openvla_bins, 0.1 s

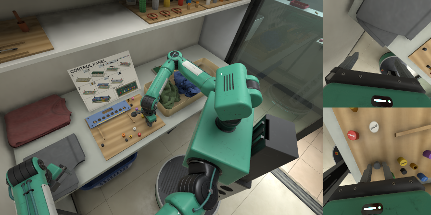R -85 103 1027, -6 62 78, -55 -67 49, 32. L -425 327 641, -7 61 79, 40 -70 58, 110. Base. Camera 1752, 6 -62 -78

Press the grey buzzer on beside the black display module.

127 128 128 128 128 128 75 128 128 128 128 128 128 255 128 128 128
